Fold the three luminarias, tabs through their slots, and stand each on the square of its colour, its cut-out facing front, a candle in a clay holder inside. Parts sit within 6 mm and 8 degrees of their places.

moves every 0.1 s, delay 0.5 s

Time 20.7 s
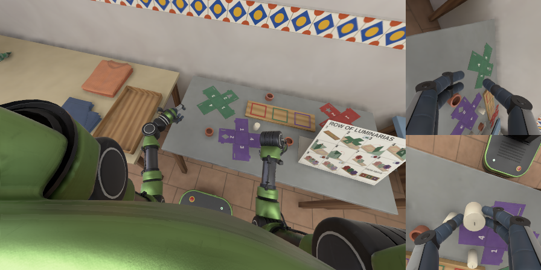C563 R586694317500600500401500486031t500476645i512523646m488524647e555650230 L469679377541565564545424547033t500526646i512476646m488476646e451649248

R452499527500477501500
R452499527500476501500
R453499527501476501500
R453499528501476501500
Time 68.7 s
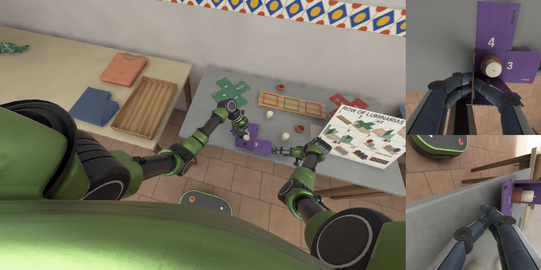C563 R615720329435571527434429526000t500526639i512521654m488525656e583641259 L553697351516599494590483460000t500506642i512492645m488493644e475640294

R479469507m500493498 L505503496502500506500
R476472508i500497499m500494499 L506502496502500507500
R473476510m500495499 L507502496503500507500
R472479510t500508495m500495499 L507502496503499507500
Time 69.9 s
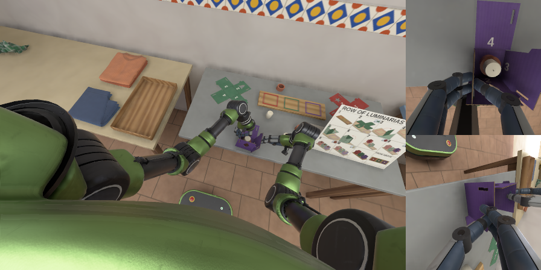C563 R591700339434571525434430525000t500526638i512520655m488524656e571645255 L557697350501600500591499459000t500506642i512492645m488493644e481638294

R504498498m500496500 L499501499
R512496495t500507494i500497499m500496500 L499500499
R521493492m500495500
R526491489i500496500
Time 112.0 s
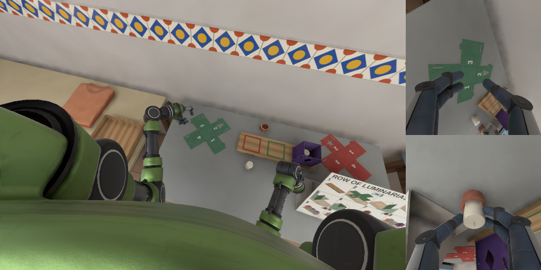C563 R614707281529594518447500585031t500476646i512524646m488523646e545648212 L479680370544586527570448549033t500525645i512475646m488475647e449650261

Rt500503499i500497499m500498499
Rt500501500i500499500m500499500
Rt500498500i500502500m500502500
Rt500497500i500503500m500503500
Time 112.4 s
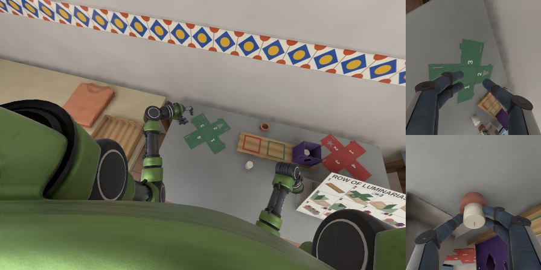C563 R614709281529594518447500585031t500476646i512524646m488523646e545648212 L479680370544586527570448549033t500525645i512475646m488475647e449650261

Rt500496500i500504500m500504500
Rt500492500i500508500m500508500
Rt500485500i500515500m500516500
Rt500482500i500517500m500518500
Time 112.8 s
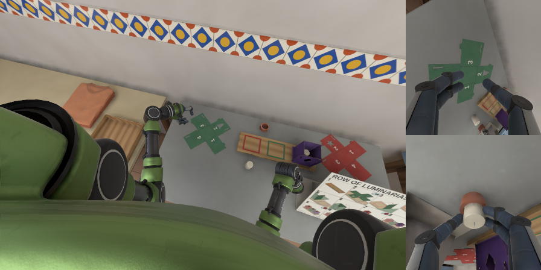C563 R614709281529594518447500585033t500475646i512525646m488524646e545648212 L479680370544586527570448549033t500525645i512475646m488475647e449650261

hold
hold
Rm500503500
hold
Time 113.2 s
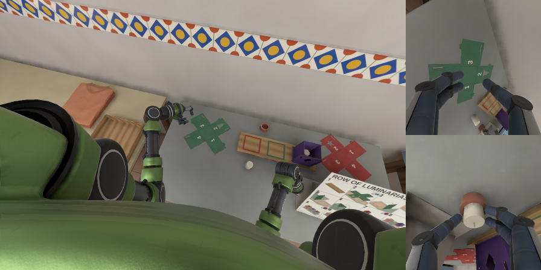C563 R614709281529594518447500585049t500466646i512533647m488532646e545648212 L479680370544586527570448549033t500525645i512475646m488475647e449650261

hold
hold
hold
hold
hold
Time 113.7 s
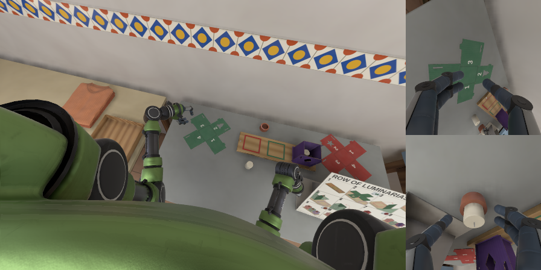C563 R614709281529594518447500585075t500453646i512545647m488546646e545648212 L479680370544586527570448549033t500525645i512475646m488475647e449650261

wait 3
R500502499
R500506500
R500510500
R500513501
R500514500t500508500i500491500m500491500
R500513500t500512500i500488500m500488500
R500510500t500512500i500488500m500488500
Rt500511500i500490500m500489500
Rt500503499i500497500m500497500
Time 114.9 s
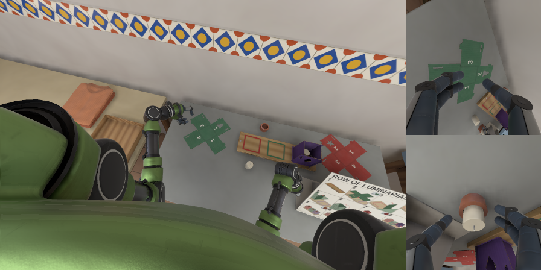C563 R614712282529594518447500585075t500453646i512545647m488546646e545648213 L479680370544586527570448549033t500525645i512475646m488475647e449650261

Rt500505498i500496499m500496499
Rt500509498i500494499m500495499
hold
Rt500510499i500492499m500493499
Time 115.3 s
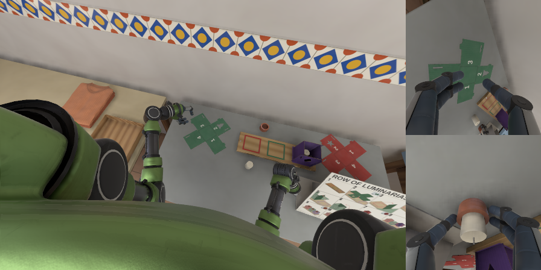C563 R614716282529594518447500585051t500465646i512534647m488534647e546648213 L479680370544586527570448549033t500525645i512475646m488475647e449650261

Ri500491499
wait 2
R500491499
R500481499
R500467499
R499458500
R495457503500498500500
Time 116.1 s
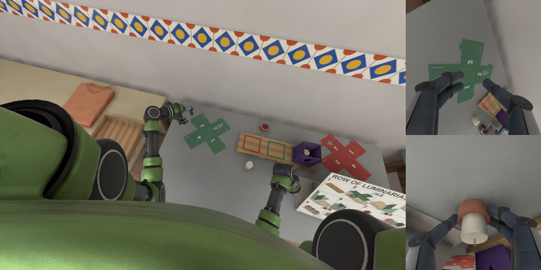C563 R614716282529594518447500585048t500467645i512533647m488532646e546648214 L479680370544586527570448549033t500525645i512475646m488475647e449650261

R490462508500494500500
R481473516500488500500
R472484524500483500500
R465492530500479500500
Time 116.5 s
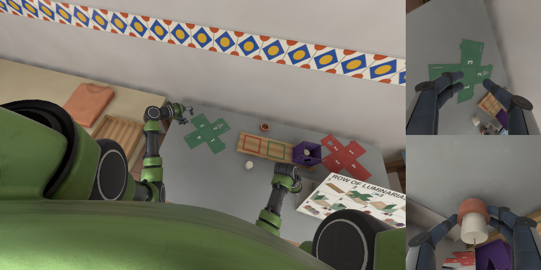C563 R614711282529594518447500585048t500467645i512533647m488532646e545648213 L478680370544586527570448549033t500525645i512475646m488475647e449650261

R460495531501478500500
R458497530501477500500
R456497529501476500500
R455498528500476501500
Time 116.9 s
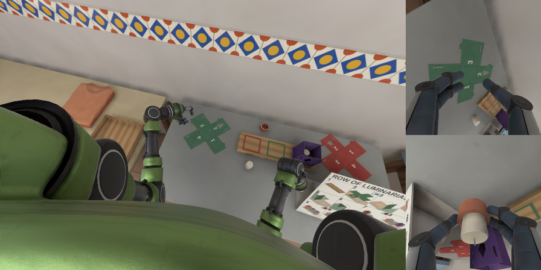C563 R611698285528594520442500581048t500467645i512533647m488532646e546648211 L479680370544586527570448549033t500525645i512475646m488475647e449650261

R455498528500476501500
R456498529500476501500
R457498530501476501500
R457497530501476501500
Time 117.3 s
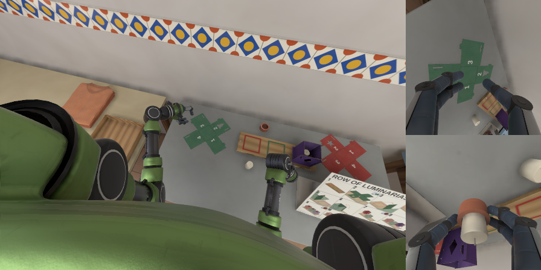C563 R599696295523594526424501565048t500467645i512533647m488532646e550648209 L479680370544586527570448549033t500525645i512475646m488475647e449650261

R458497530501476501500
R458497531500476500500
R458497531500476500500
R458497531500476500500
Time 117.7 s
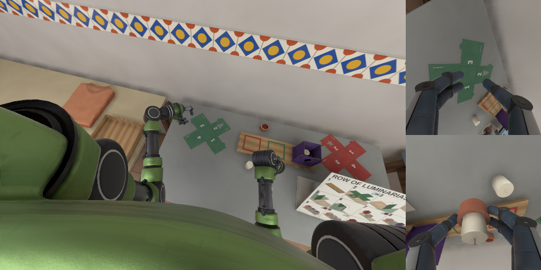C563 R582695307513594531407501538048t500467645i512533647m488532646e555648210 L479680370544586527570448549033t500525645i512475646m488475647e449650261

R458497531500477501500
R458497531501477501500
R458497531501477501500
R458497531501476501500
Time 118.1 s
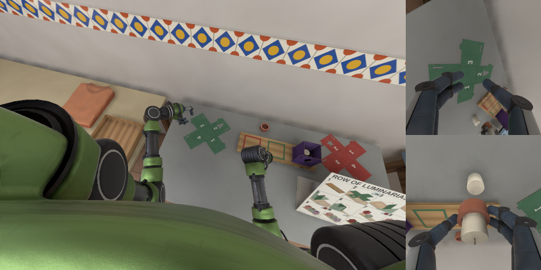C563 R567695318504594534401501510048t500467645i512533647m488532646e557649216 L479680370544586527570448549033t500525645i512475646m488475647e449650261

R458497531500476501500
R458497531500476500500
R458498531500476500500
R459498531500476501500
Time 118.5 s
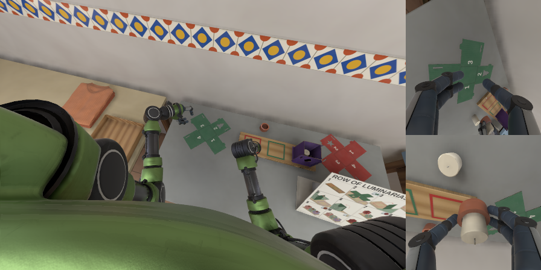C563 R554694327496594533401500486048t500467645i512533647m488532646e557650222 L479680370544586527570448549033t500525645i512475646m488475647e449650261

R459498531500477501500
R459499531500477501500
R459499531500477501500
R459498532500476501500
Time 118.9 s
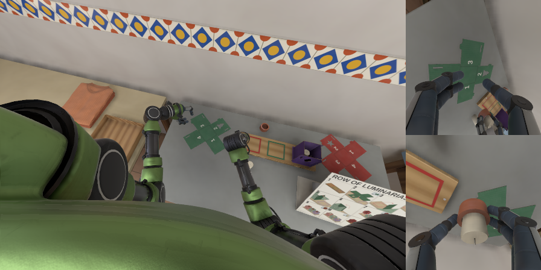C563 R538693339486594530410500456048t500467645i512533647m488532646e554650234 L479680370544586527570448549033t500525645i512475646m488475647e449650261

R459497533500477501500
R461495532501478500500
R464494529502480500500
R471494523502484500500
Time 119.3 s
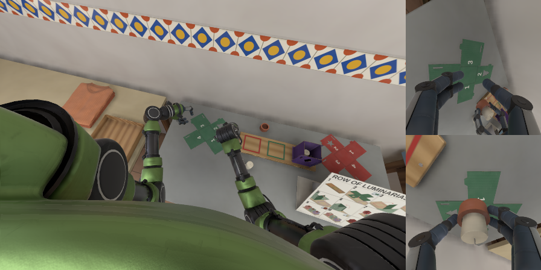C563 R524693350477594524426499433048t500467645i512533647m488532646e550649245 L479680370544586527570448549033t500525645i512475646m488475647e449650260

R479495517501488501500
R488496509501493501500
hold
hold
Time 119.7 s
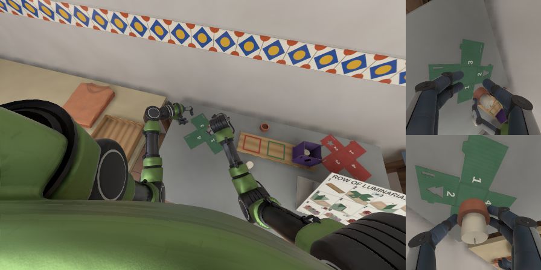C563 R511693360472594518443499418048t500467645i512533647m488532646e546646254 L479680370544586527570448549033t500525645i512475646m488475647e449650260

hold
R501499499
hold
R502503499
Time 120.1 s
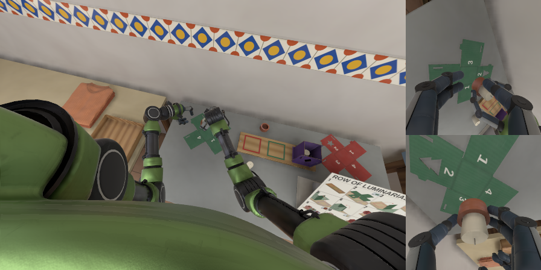C563 R503692367469594514458500409048t500467645i512533647m488532646e543643262 L479680370544585527570448549033t500525645i512475646m488475647e449650260

R504509498
R508518496
R512528495
R514532494
R512532495
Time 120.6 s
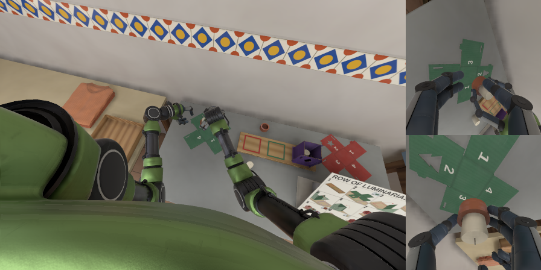C563 R503692367469594514458500409048t500467645i512533647m488532646e543643262 L479680370544585527570448549033t500525645i512475646m488475647e449650260

R509528496
R506526497
R503523498
R501521499
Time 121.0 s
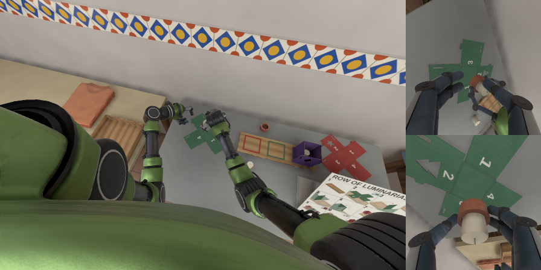C563 R506700366469594514458500409048t500467645i512533647m488532646e544644261 L479680370544585527570448549033t500525645i512475646m488475647e449650260

R500517499
R500513499
R501509499
hold
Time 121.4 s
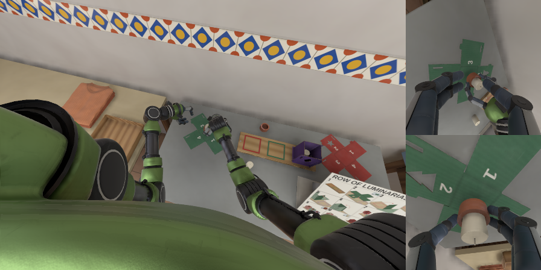C563 R508709366469594514458500409048t500467645i512533647m488532646e545644260 L479680370544585527570448549033t500525645i512475646m488475647e449650260

hold
hold
hold
Rt500508499i500491498m500494499
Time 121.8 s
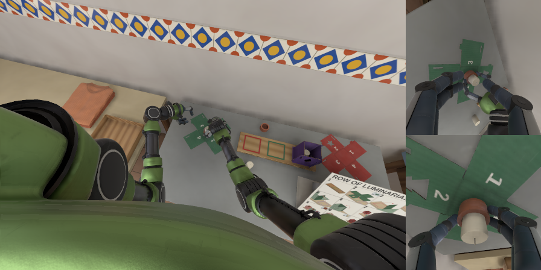C563 R508715366469594514458500409048t500467645i512533647m488532646e545644261 L479680370544585527570448549033t500525645i512475646m488475647e449650260

Rt500497502i500502501m500505502
Rt500475501i500521501m500526502
Rt500446492i500547495m500549495
R500500499t500443486i500558487m500556486
Rt500457483i500549481m500546481
Rt500476485i500528485
